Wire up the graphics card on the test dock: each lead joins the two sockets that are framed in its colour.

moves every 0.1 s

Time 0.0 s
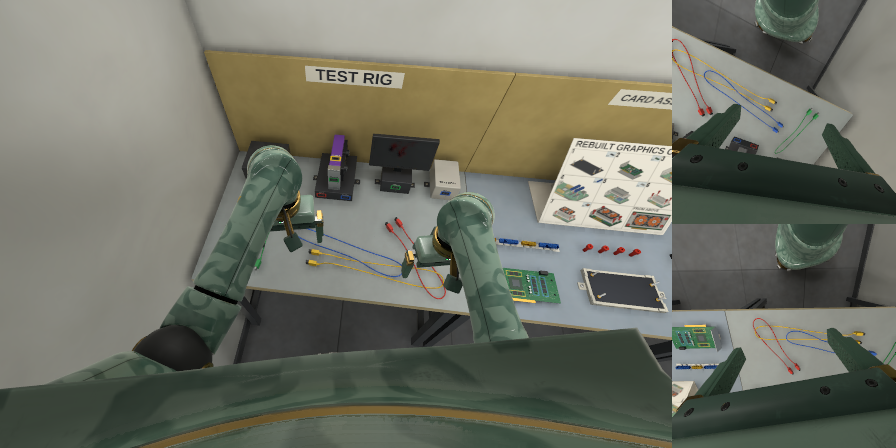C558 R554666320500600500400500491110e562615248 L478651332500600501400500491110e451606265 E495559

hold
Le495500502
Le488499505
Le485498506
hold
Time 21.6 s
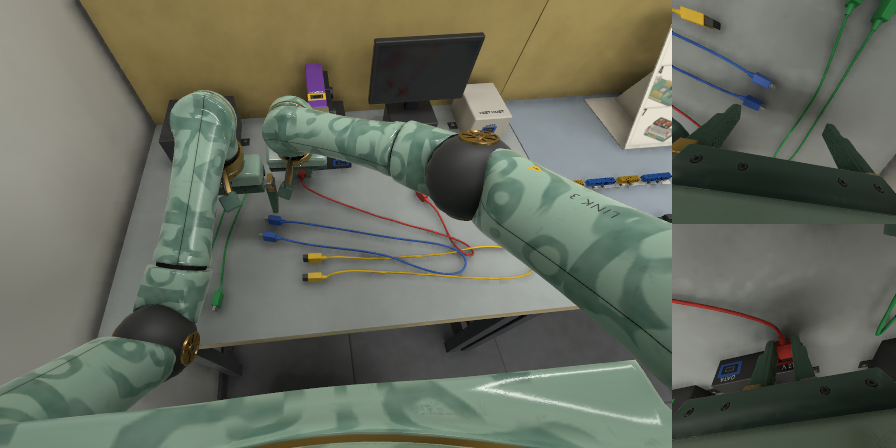C558 R482640369498593536400501494020e537568307 L457631338500600501400500491110e447602271 E495559

hold
hold
R500500504501500500500
R500499499499500500500
R500499498
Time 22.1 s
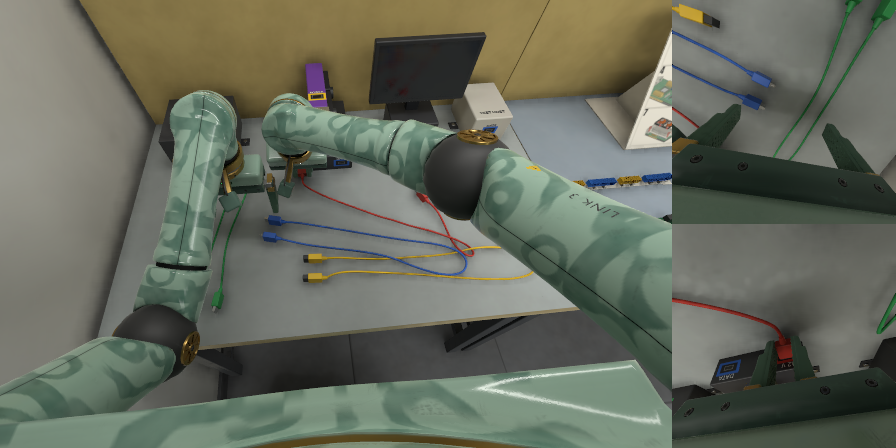C558 R482640369499594535400501494020e537568306 L457631337500600501400500491110e447602270 E495559

hold
hold
hold
R498500499 L491493502503500500460
R497500501499500500516 L481485505507500500460
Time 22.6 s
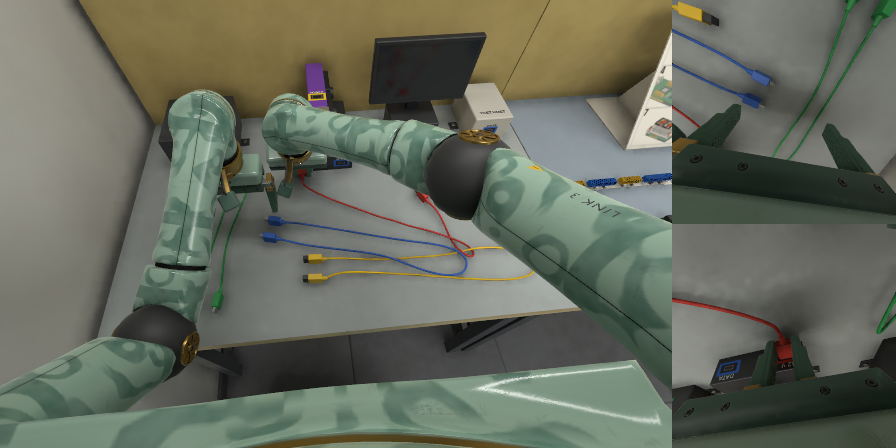C558 R482640369499594535400501494020e537568306 L456630338500600502400500491102e446602270 E495559

L472478509512500501460
R498500500 L466475512515500502467
L467474511516500502500
R501498498 L469475510515500501500
R502490491 L475479508511500501500
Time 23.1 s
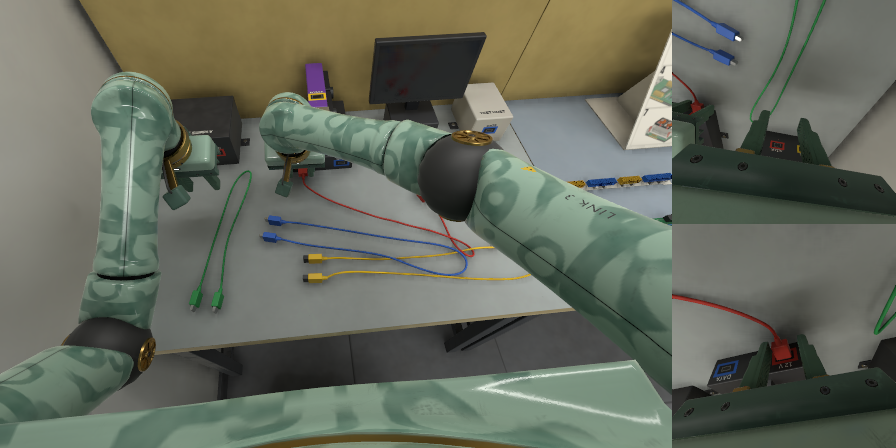C558 R481640369499594534400501494036e536568306 L439617344498596528400500492039e431603268 E495559

R503480484e529494512 L481485506507500501500
R503477480500497500500e529491512 L490492503
R500477477500493500500
R495481478500487500500
R493485479500479500464
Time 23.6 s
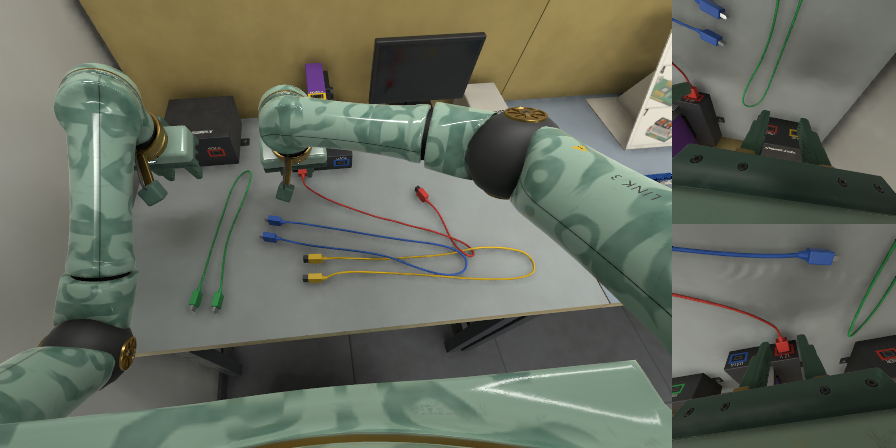C558 R481629358495594534401501483036e549564311 L434613345497594534400500492039e427603268 E495559

R491487478499472500500
R489488477499467501500
R488491476499466501500
R486494475499465500500
R486497476500465500500
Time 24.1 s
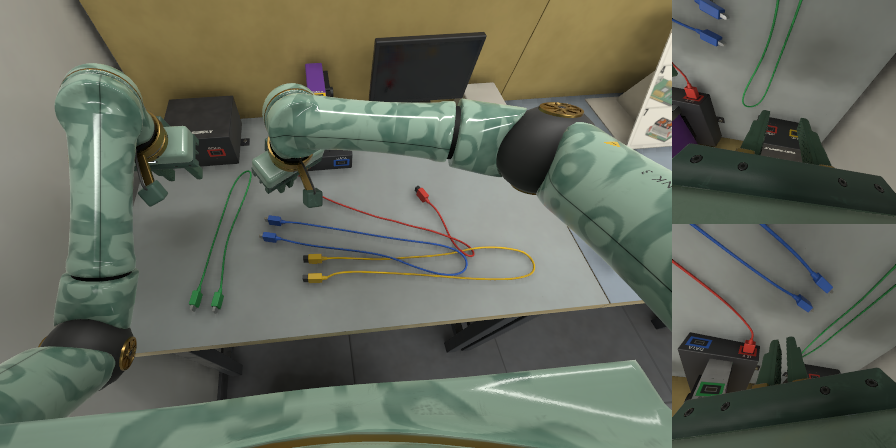C558 R475623346476594524429500430000e557564312 L434613345497594534400500492039e427603268 E495559

R486499476500466501500
R486502475499467501500
R487506477500471500500
R490512481500478500500
R493516487500485500500
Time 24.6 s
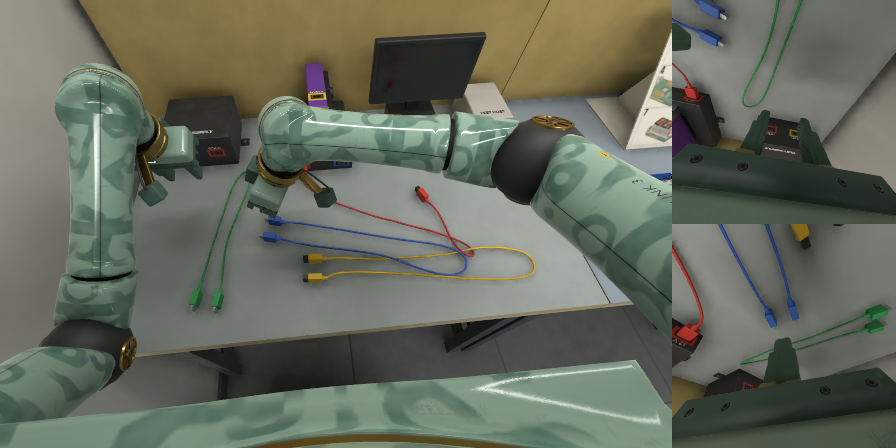C558 R468626334466594508477500403000e556568310 L434613345497594534400500492039e427603268 E495559

R497517492
R499515495500498500500
R499509498
hold
hold
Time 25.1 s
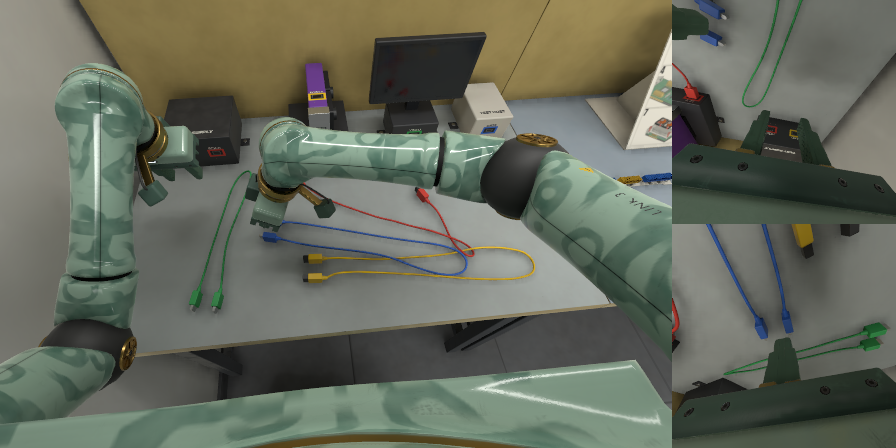C558 R467633331466594505484500401000e555571308 L434613345497594534400500492039e427603268 E495559

hold
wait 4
R503506500500499500500
R505513500
R503514499500499500500
R501512498
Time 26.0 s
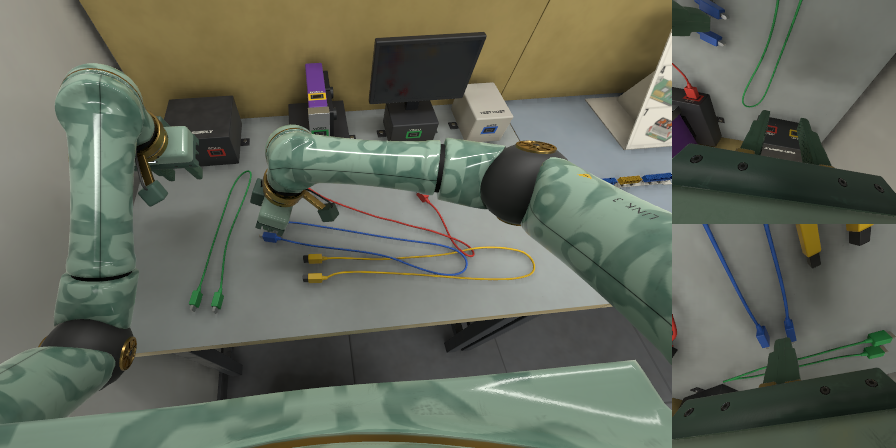C558 R468637331466594505485499401000e555574307 L434613345497594534400500492039e427603268 E495559

R499506494
R499500489
R498500485e501499501
R498503485500500500540
R499503491500500500540
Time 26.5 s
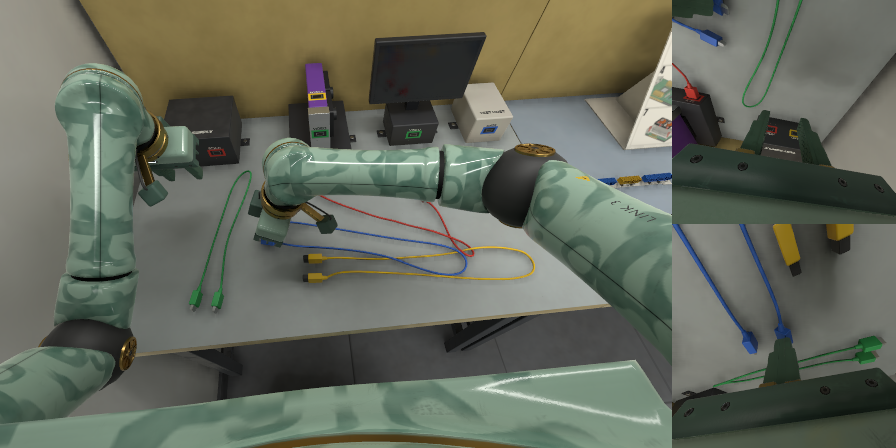C558 R467638326466594505485500401006e556574307 L434613345497594534400500492039e427603268 E495559

R500501497500500500536
hold
R500500499
R502504499
R504508499
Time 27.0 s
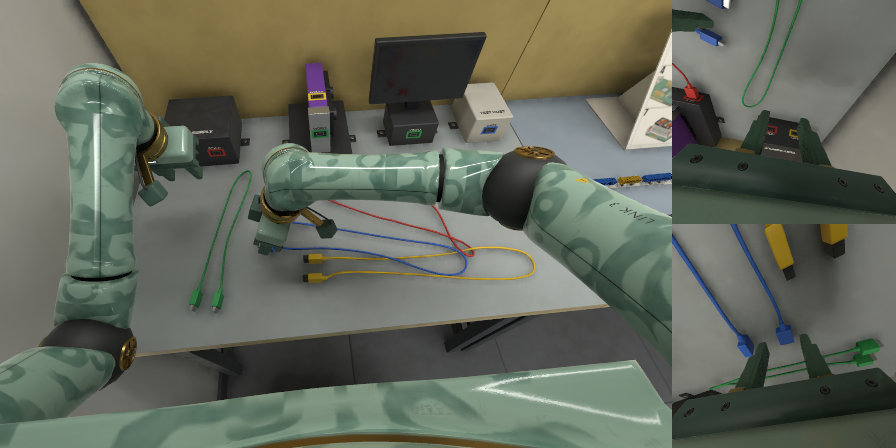C558 R467639325466594505485500401042e556575307 L434613345497594534400500492039e427603268 E495559

R504509499
R503508499
R502505500
hold
R500500500
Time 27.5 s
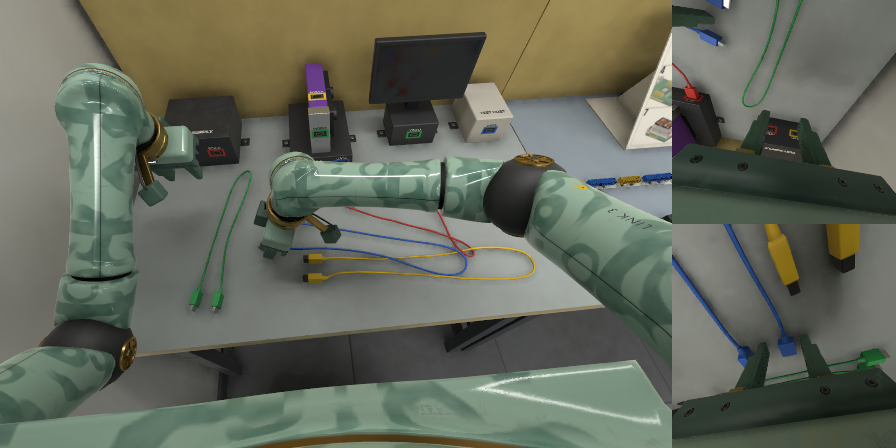C558 R469643325466594505485500401042e557577306 L434613345497594534400500492039e427603268 E495559

R500500500500500500460
R500500499500500500460
R500499499500500500469
hold
hold
hold
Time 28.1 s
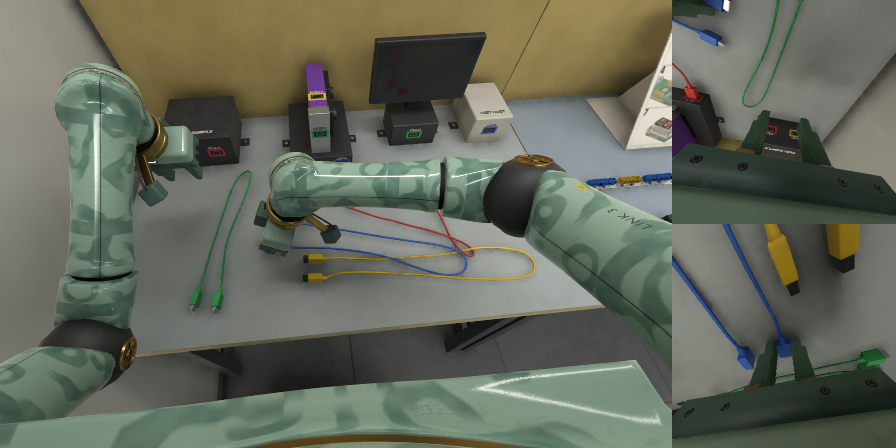C558 R469643325466594505485500401020e557577306 L434613345497594534400500492039e427603268 E495559

R502489501
R505478502500501500500
R510475505500506500500
R515476509500512500500
R523478513500519500500
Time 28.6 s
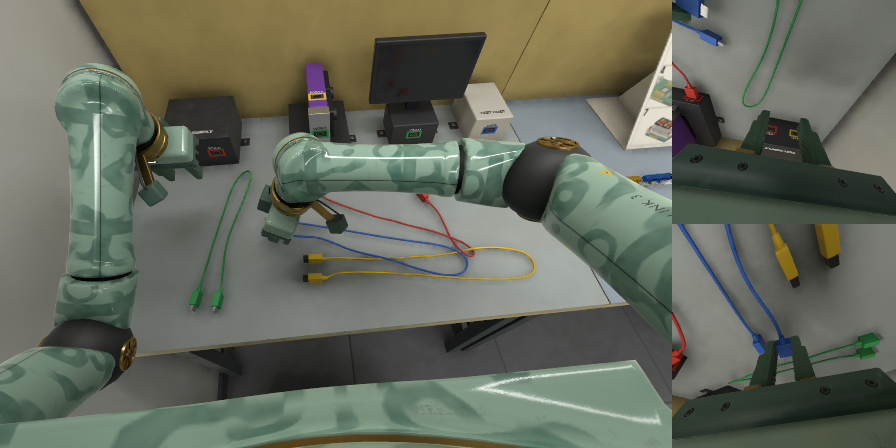C558 R473633328466594508476500403020e562572309 L434613345497594534400500492039e427603268 E495559

R529481516500525500500
R532485518500529500500
R533488519500532499500
R534491519500533499500
R534494518500533500500
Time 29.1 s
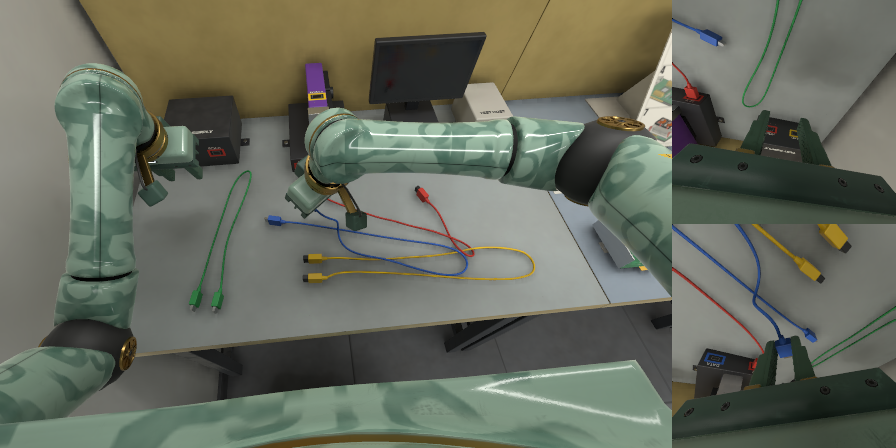C558 R489626337474594524432500426020e575567310 L434613345497594534400500492039e427603268 E495559

R535496519501533500500
R537497519501532500500
R536498518501529500500
R534498517500525500500
R528499514500518499500
